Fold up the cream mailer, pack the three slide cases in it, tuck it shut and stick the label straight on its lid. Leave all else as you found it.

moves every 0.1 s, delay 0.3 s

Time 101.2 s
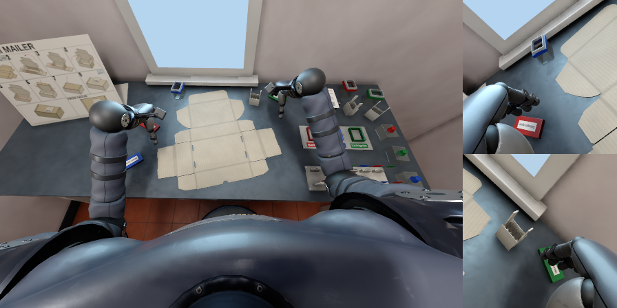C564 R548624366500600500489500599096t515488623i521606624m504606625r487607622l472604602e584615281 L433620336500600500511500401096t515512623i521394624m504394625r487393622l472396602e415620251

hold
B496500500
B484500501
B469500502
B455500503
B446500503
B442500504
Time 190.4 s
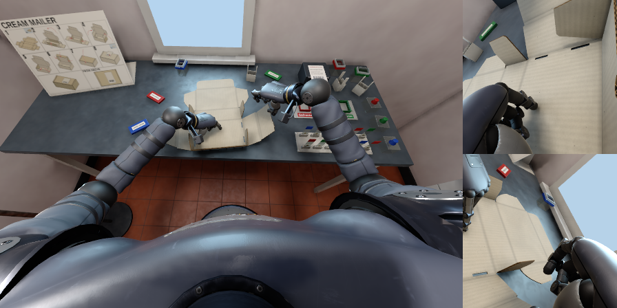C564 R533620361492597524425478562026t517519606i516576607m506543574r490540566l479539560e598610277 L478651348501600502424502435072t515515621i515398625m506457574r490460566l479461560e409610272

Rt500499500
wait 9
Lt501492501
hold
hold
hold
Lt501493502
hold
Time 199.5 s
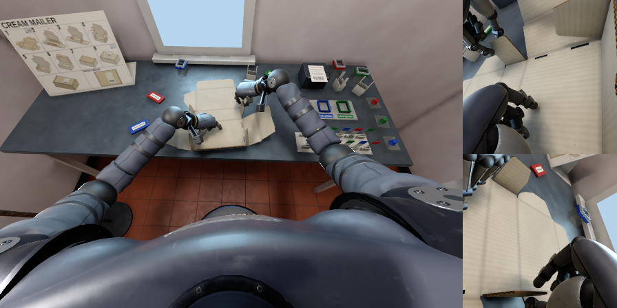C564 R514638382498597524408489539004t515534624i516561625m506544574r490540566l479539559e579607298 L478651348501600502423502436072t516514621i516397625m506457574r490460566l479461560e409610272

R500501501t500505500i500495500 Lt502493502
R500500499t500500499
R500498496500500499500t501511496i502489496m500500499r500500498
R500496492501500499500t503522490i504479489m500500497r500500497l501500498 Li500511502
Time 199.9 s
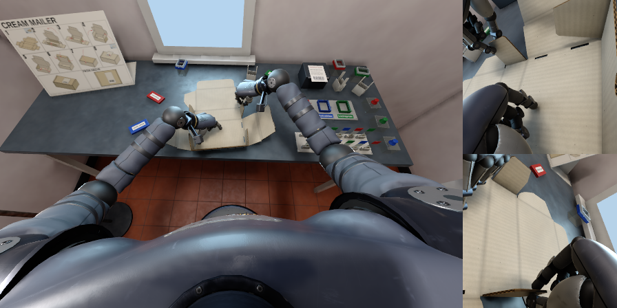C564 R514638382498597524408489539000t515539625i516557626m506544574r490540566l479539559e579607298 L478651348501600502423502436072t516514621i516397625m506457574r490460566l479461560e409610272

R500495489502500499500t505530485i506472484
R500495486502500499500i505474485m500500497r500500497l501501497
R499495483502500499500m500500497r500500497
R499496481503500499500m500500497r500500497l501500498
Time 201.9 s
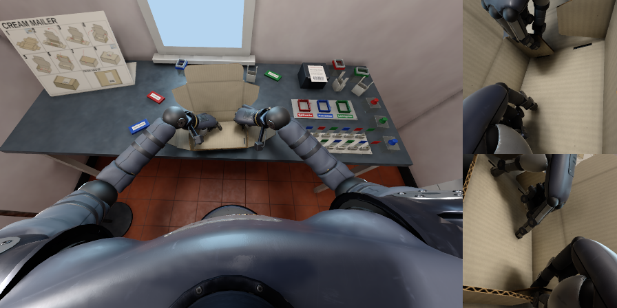C564 R514642356504592539408488538000t513543623i517553624m506545562r490543556l478542551e590616276 L479651348501600501423502437071t515513622i514399625m506457574r490460566l479461560e409610273

hold
Rt512527486
Li500509502
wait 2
Li500509502
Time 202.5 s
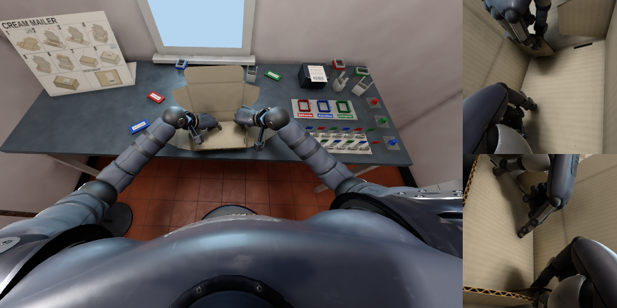C564 R514642356504592539408488538000t513543623i517553624m506545562r490543556l478542551e590616276 L479651348501600502423502436070t516513622i514399625m506457574r490460566l479461560e409610273

Li501509502
hold
Rt513527486i505475487
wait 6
Rt514527486i505475487
hold
hold
hold
hold
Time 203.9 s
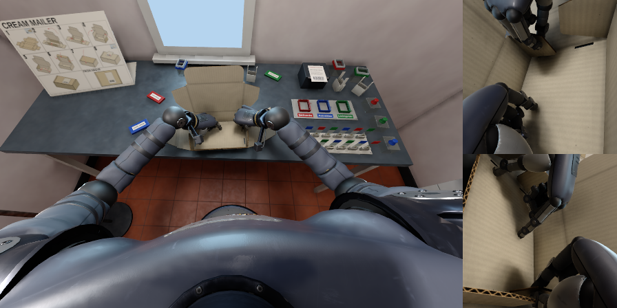C564 R514642356504592539408488538000t513543623i517553625m506545562r490543556l478542551e590615276 L479651348501600502423502436070t516513622i515399625m506457574r490460566l479461560e409610273

hold
hold
Li501509502
Rt515527486i505475487
hold
hold
hold
hold
Li500509502
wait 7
Rt516528485
hold
hold
Li500510502
Lt502495501
hold
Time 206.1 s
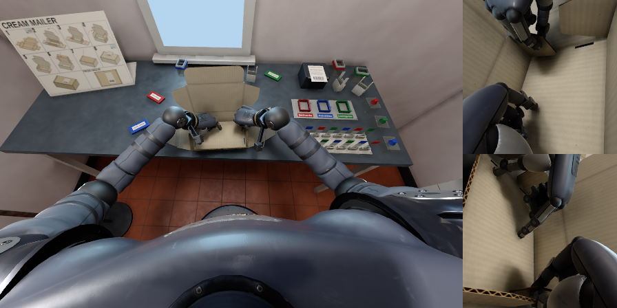C564 R514642356504592539408489538000t514542623i517553625m506545562r490543556l478542551e590615276 L479651348501600502423502436070t516513622i515399625m506457574r490460566l479461560e409610272

hold
hold
hold
hold
hold
hold
hold
hold
hold
hold
hold
hold
hold
Lt501495501
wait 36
Lt501495501
hold
hold
hold
Li501509502
hold
hold
hold
hold
hold
hold
hold
hold
hold
hold
hold
hold
hold
hold
Li500510502
hold
hold
hold
hold
hold
hold
hold
hold
hold
Lt500495501
hold
hold
hold
hold
hold
hold
hold
hold
hold
hold
hold
hold
hold
hold
hold
hold
hold
hold
hold
hold
hold
Li501509502
hold
hold
hold
hold
hold
hold
hold
hold
hold
hold
hold
hold
hold
L497507499t500486504i500512502
L497498499t499478503i499515501
L498488500i500514500
L499481501i500509499
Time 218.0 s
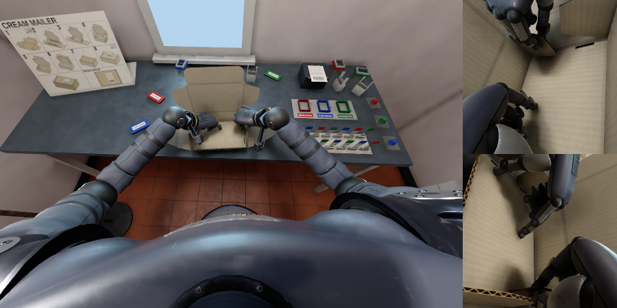C564 R514643356504592539408489538000t514542623i517553625m506545562r490543556l478542551e590615276 L479651348501600501424502436070t516513622i515399625m506457574r490460566l479461560e409610272

L500476501t500492499i500508499
L500477501t500492500i500512500
L500478501t500491500i500512500
L499478501t500490500i500507500
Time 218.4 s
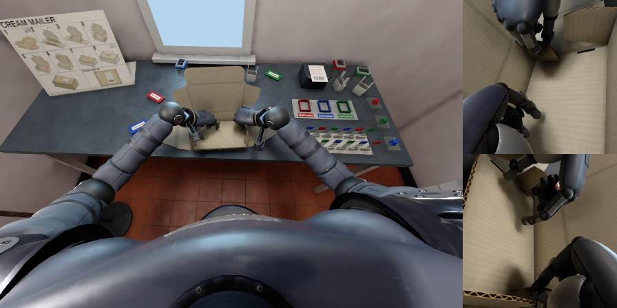C564 R514642355505592539408489538000t515542623i516553625m506545562r490543556l478542551e590615275 L478644347500600500424501435041t515491625i515415625m506457574r490460566l479461560e408609272

L497478499500501500500t500491500i500505500
L494480498500503501500t500497499i500507499
L490485496500506501500t501484496i502521495m500500498r500500498l500500498
L487490494501507501500t500497500i500503500m500500501r500501500l500501500
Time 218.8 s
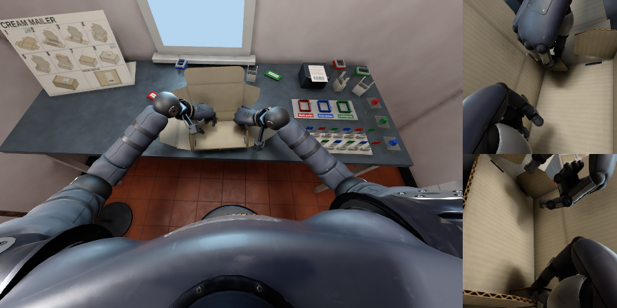C564 R514643355505592539408489538000t515542623i516553625m506545562r490543556l478542551e590615275 L478633346500600501423501436022t515479625i515427625m506457574r490460566l479461560e406606276

L485495494501508501500t501487498i501509498m500500499r500500499l500500498
L485498494501508500500t500506502i499490503m500500502r500500501l500500501
L485500494501508500500
L485501493501508501500
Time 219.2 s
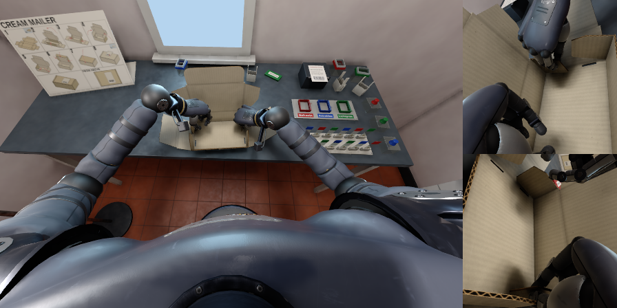C564 R514643355504592539408489538000t515542623i516553625m506545562r490543556l478542551e590615275 L473628344499600502418500442008t515471623i516438624m506457573r490460565l479461559e402603276

L486501493501508501500
L486501493501507501500
L485502494501507501500
L486505494501507501500
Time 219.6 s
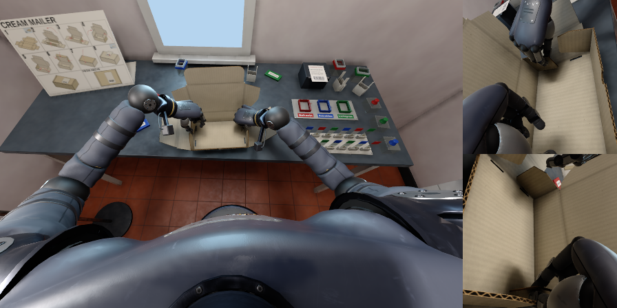C564 R514643355505592539408489538000t515542623i516553625m506545562r490543556l478542551e590615275 L467628341498600504412501453016t515475624i515431626m506457575r490460566l478461560e396601272

L489512496500506501500
L493518498500504500500
L497521499500502500500
L500521500
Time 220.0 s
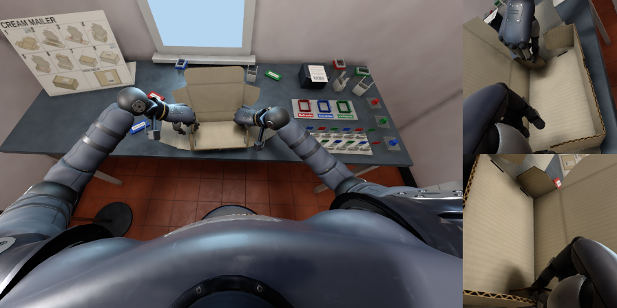C564 R514643355505592539408489538000t515542623i516553625m506545562r490543556l478542551e590615275 L460630338498600507407500463017t515476625i515431626m506457575r490460566l478461560e391598268

L501519501
L501516501
L500509501
hold
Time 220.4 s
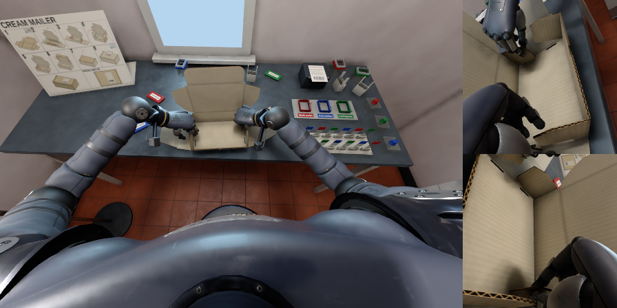C564 R514643355505592539408489538000t515542623i516553625m506545562r490543556l478542551e590615275 L459637337498600507407500464017t515476625i515431626m506457575r490460566l478461560e391600265

hold
Lm500499500
Lt500494500i500506500
L501501503i500507500
L501500505499499500500t500494500i500507500
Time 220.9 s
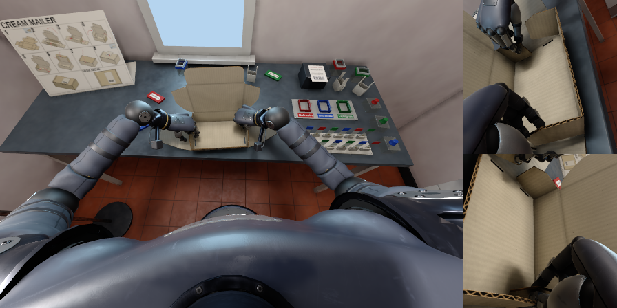C564 R514643355505592539408489538000t515542623i516553625m506545562r490543556l478542551e590615275 L459640337498600507407500464017t515476625i515431626m506457574r490460566l478461560e392601265

L501499505t500495500i501507500
Lt500496500i501507500
Lt500495500i501507500
Lt499495500i500507500
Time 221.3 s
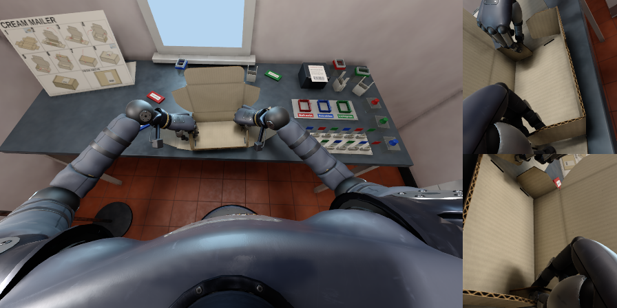C564 R514643355505592539408489538000t515542623i516553625m506545562r490543556l478542551e590615275 L459640338498600506407500464007t515469625i516439626m506456574r490460566l478461560e392601266

Lt499495500i500506499
Lt500495500
Lt500498499i500503499
Lt501490496i501508497m500501499r500500499l501500499
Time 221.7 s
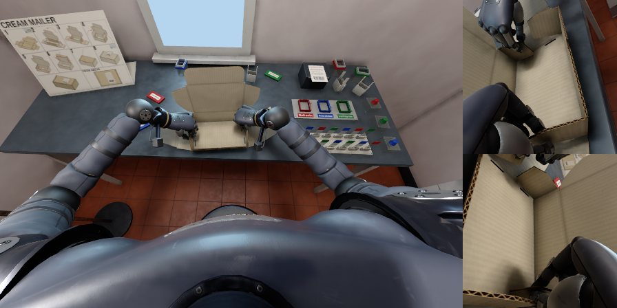C564 R514643355505592539408489538000t515542623i516553625m506545562r490543556l478542551e590615275 L460640339498600506407500464000t515464625i516447626m506456574r490460566l478461560e392601266

Lt502483493i503516494m500500497r500500497l501500497
Lt503476491i504521491
L501503504497500499500i504519491m500500497r500500497l501500497
L501504507494500498500t503477490m500500497r500500497l501500498
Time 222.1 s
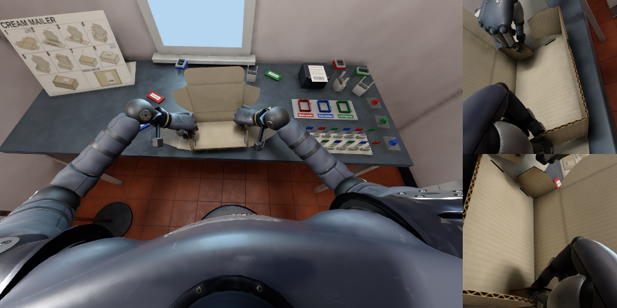C564 R514643355505592539408489538000t515542623i516553625m506545562r490543556l478542551e590615275 L460640339498600506407500464000t515464624i517450625m506456574r490460565l479461559e392601266

L501506508492500497500t503478491m500500497l501500498
L501506508492500497500t503478491i504520491m500500497r500500497l500500498
L501506507492500497500
L502506507492500497500m500500497r500499497l500500498
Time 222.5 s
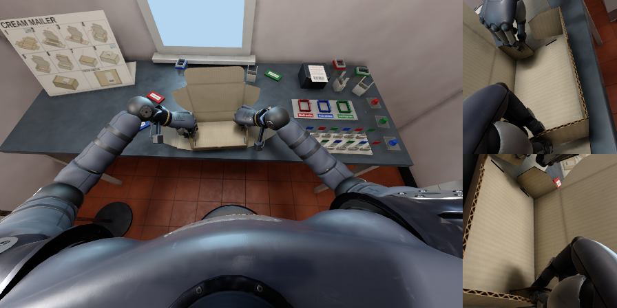C564 R514643355505592539408489538000t515542623i516553625m506545562r490543556l478542551e590615275 L460641340500600501407500464000t515462624i517450625m506456570r490460561l479461556e394601268

L501507507492500498500
L501507506492500497500t504479492m500500497l500499498
L500505505491500497500m500500497r499499498
L500503503491500496500
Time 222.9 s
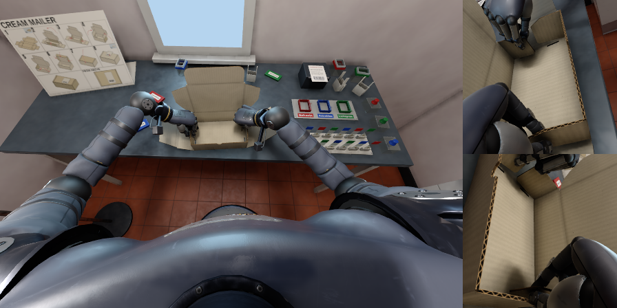C564 R514643355505592539408489538000t515542623i516553625m506545562r490543556l478542551e590615275 L461643342504599489407500464000t514462624i517450625m506456566r491460558l479461553e397601272

L500503502494500498500
Lt505478491m500499499r500498499l500499500
hold
hold
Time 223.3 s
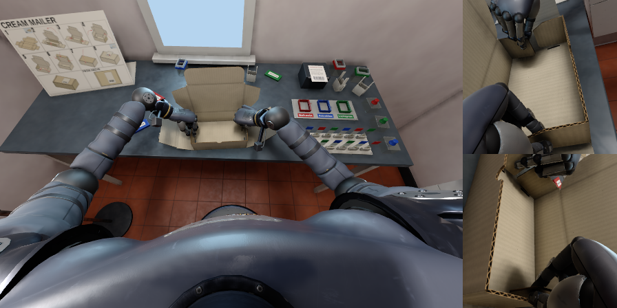C564 R514643356505592539408489538000t515542623i516554625m506545562r490543556l478542551e590615276 L461644343509597477407500464000t514462624i517450625m506456563r490459556l479460551e401601277

R500501502500500500500
hold
hold
hold
hold
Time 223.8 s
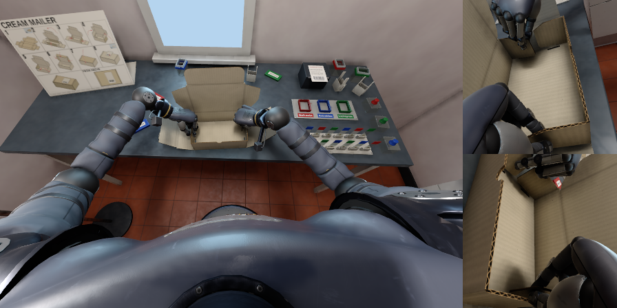C564 R514643355504592539408488537000t515542623i516553625m506545562r490543556l478542551e590615275 L461644343509597477407500464000t514462624i517450625m506455562r490457556l479459551e401601277

Rt511520491i503482492
Rt504506498i501495498
Rt500499500i499501500
Rt499498500i497502500
Rt500497500i499503500
Rt500495500i499504500m500500501
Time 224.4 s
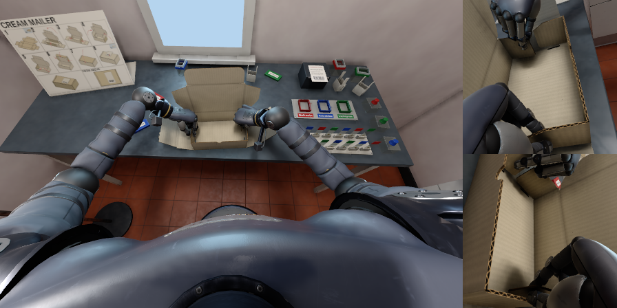C564 R514643356505592539408488538000t516542623i519554625m506545562r490543556l478542551e590615275 L461644343509597477407500464000t514462624i517450625m506455562r490457556l479459551e401601277

Rt500484500i498515500m500500502r500500503l500500503
Rt501479500m500499507r500499504l500499503
Rt501480500i499510500m500498508r500498507l501498506
Rt502486499m500499504r500499504l500499503
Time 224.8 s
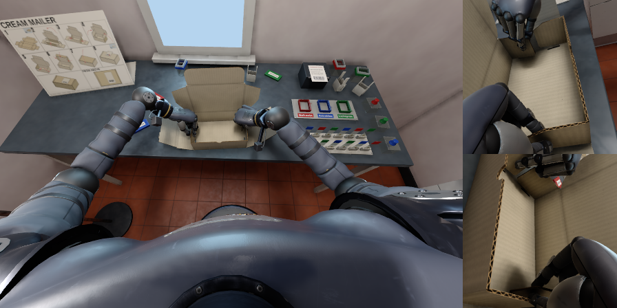C564 R514643355505592539408489538000t515538624i517557625m506545562r490543556l478542551e590615275 L461644343509597477407500464000t514462624i517450625m506455562r490457556l479459551e401601277

Rt501493500m500500502r500500503l500500503
Rt500503501m500500502r500500502l500500502
Rt499507501r500500502
Rm500500502
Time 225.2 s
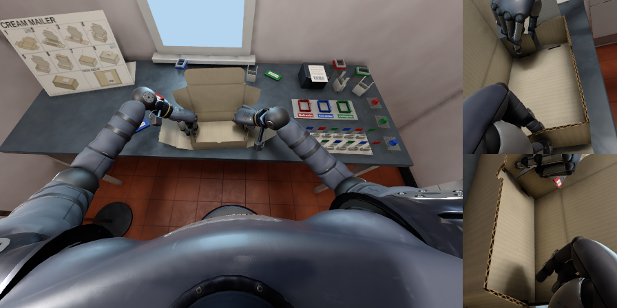C564 R514643355505592539408489538027t516515623i515571625m506544570r490541562l478540556e590615275 L461644343509597477407500464000t514462624i517450625m506455562r490457556l479459551e401601277

Rt500504500m500500502r500499501l501500501 Lt506478491i504519491l500499500
Rt500502500m500500502r500499501
Rm500500502
R501502501499500500500r500499501l500499501
